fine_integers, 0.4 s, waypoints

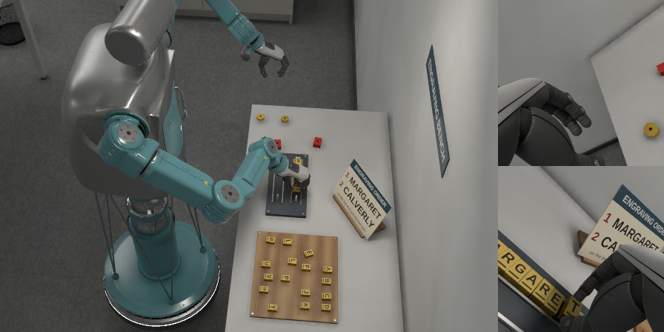R 512 -21 842, 3 0 -100, 100 -1 3, 11, tips 15 28 124, 15 64 125, 6 45 63. L 407 369 979, 0 -1 -100, -97 -24 0, 35, tips 15 -22 124, 24 -72 125, 6 -72 125. Base. Camera 458 -1265 2446, -5 64 -77, 100 8 0
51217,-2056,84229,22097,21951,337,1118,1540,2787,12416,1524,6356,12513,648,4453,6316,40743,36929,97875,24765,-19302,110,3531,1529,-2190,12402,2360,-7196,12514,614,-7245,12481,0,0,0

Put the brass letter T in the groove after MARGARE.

51188,-1593,83113,22088,21945,353,0,1636,4049,12104,1737,5100,12114,646,4460,6314,40740,36932,97874,24763,-19303,112,3585,1542,-2153,12408,2349,-7211,12516,611,-7266,12487,-13,-7,-1
